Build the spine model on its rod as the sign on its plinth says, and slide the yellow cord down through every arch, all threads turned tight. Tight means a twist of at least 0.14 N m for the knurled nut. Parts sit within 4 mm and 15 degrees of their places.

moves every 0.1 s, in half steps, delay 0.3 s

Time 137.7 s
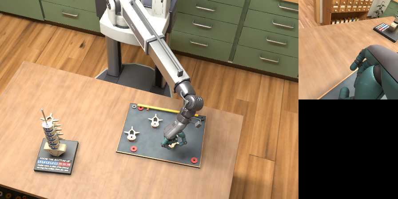C553 R543877465517593467405506469020t516521605i517575606m506536587r491531578l482532570e548829516

R544534496499498498500
R528524496
R513514499
hold
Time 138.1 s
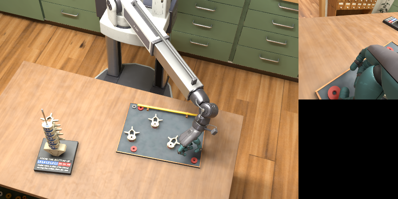C553 R560887463518593467406507468020t516521605i517575606m506536587r491531578l482532570e563838513

hold
hold
hold
R497510495t500501499i500498499
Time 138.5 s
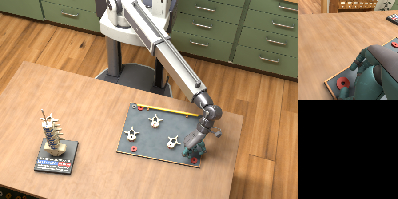C553 R565891463519592467406507467020t516521605i517575606m506536587r491531578l482532570e566841513

R498522492t500502500i500497499
R500532491t501505499i501494498m500499497r500499497l501500498
R501534493t500501500i500499500m500501500r501500500l500500501
R500528496m500501501r500500501
R498518497m500501502r500500501
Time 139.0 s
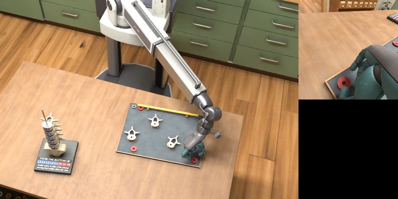C553 R564893462519592467406508467019t516521605i517574605m506536587r491531578l482532570e566843512

R497508499t500499500
Ri500501500l501501500
hold
hold
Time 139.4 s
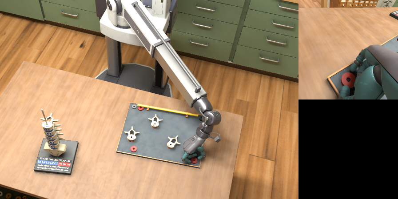C553 R565899461519592467406508467017t516523605i517572605m506536587r491531578l481532571e566848511

Rt501503499i500497500
Rt501505499i500495500
hold
Ri501495500
Rt500502500i500495500
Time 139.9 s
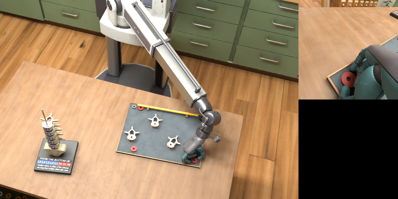C553 R565899461519592467406508467016t517523604i517572605m506536587r491531578l482532570e566848511

Rt500498500i500499500
Rt500501499i500498498m500499498r500500498l501500499
Rt500502499i501497498m500498496r500499496l501499496
R499494498t500505499i501496499m500498496
R497482499m500498496r500499496l501499496
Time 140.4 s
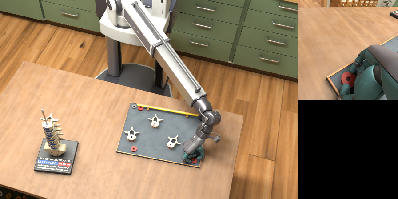C553 R565899461519592467406508467011t517526604i517567606m506536587r491531578l482532570e566848511

R497464499i500496499m500498496r500499496l501499496
R497444499t500505498i500495498m500498496r500499496
R496424500m500499496r500499496l501500496
R493404499m500499496r500499496l501500497
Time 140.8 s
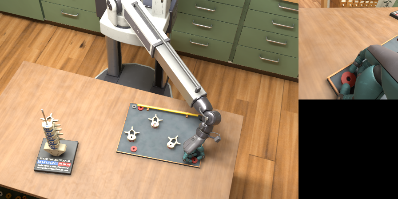C553 R565898461519592467406508467009t517527604i518567605m506534583r491530575l482531566e566847511

R488392500
R486388499500502500500m500499496r500499496l501500498
R481388499500504500500
R477388499500506500500
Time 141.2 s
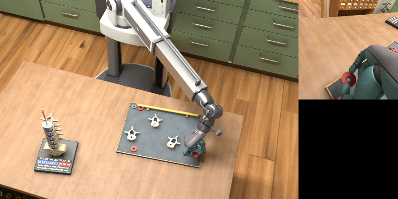C553 R564883461519592467406508467008t517527605i518567605m507533578r492529571l483531562e566834511

R472390500500506500500m500501498r500500498
R467392498500506500500
R460394498500508500500
R452396500500508500500
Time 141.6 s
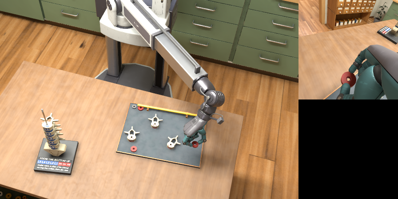C553 R561859461518592467405508469007t517527605i518567605m507532574r492528568l483531559e563813511

R445400501500508500500
R436404501500508500500
R428412499500510500500
R419422500500510500500
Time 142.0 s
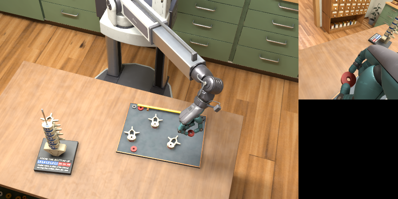C553 R553837461517592466404508474008t517527605i518567605m507533573r492528567l483531559e558794510

R410430500500510500500
R402440502500510500500
R397452501500510500500
R393464501501510502500
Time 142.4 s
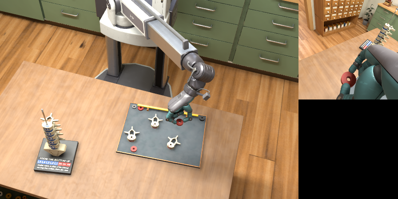C553 R539818462515592465402508480008t517527605i518567605m507533573r492528567l483531559e546777510

R388472501501512502500
R386482502500512500500
R385488501498510501500
R385490501498510501500
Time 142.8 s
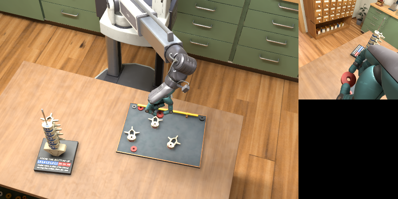C553 R518807463513592464401508487008t517527605i518567605m507533573r492528567l483531559e530768510

R386492502500510500500
R386494502500510500500
R385496501501510502500
R384496501501510502500t501504497i501496499r500501498
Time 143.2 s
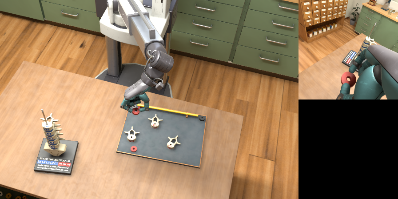C553 R494804463510592463400508494008t517527605i518567605m507533573r492528567l483531559e511766510

R385498503500508500500
R386498502500508500500
R385498501501508502500
R385500501499508503500
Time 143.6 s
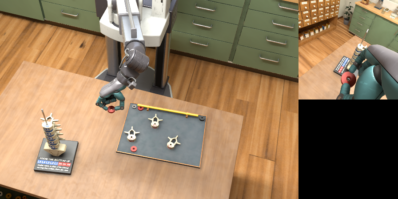C553 R470803464507593463400508501008t518527605i518567605m507533573r492528567l483531559e491765509

R385502503498506501500
R385504503500506500500
R385504503
R385506501
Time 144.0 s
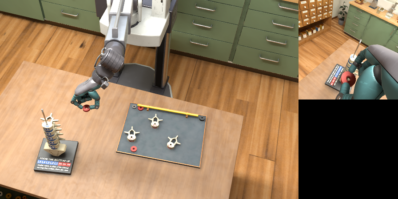C553 R446803465505593462401508507008t519527604i518567606m507533573r492529567l483531559e472765508

R394506503
R407506502
R428506502
R448504502498502501500
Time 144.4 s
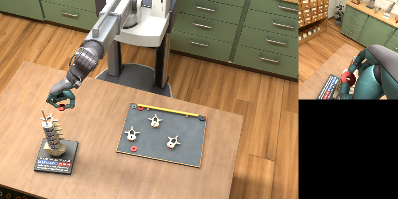C553 R423804465504593462401508509008t519527604i518567606m507533573r492529567l483531559e452765508

R469502502
hold
hold
R499500498
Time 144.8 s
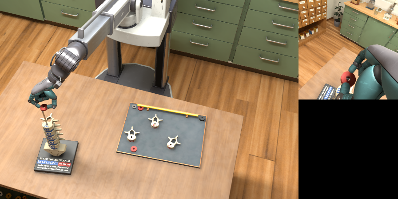C553 R407805466504592462401508509008t519527604i518567606m507533573r492529567l483531559e439766509

hold
R498504501502500503500
R498508501504500507500
R498512501502500508500
